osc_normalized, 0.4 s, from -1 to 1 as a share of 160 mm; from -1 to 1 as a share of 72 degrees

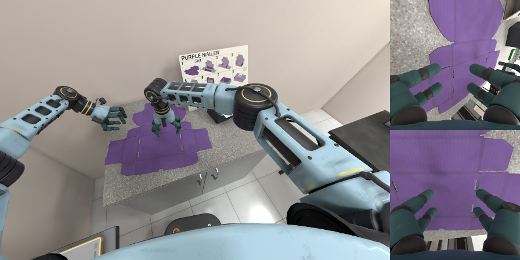R 520 53 73, 0 0 -100, 1 -100 0, 69, tips 19 -43 130, 19 43 129, -19 43 129, -19 -43 129. L 591 263 79, 1 -62 -79, 1 -79 62, 41, tips 19 29 113, 19 -29 113, -19 -29 113, -19 29 113. Base. Camera 129 -10 564, 60 -10 -79, -16 -99 0

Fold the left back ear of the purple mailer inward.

[-0.011, 0.011, -0.217, -0.001, 0.002, 0.001, -0.24, 0.000, 0.000, 0.000, 0.000, 0.000, 0.000, 0.000, 0.000, 0.000, 0.000, 0.000, 0.000, -0.010, 0.011, -0.214, 0.000, 0.000, 0.000, 0.27, 0.000, 0.000, 0.000, 0.000, 0.000, 0.000, 0.000, 0.000, 0.000, 0.000, 0.000, 0.000, 0.000, 0.000, 0.000]
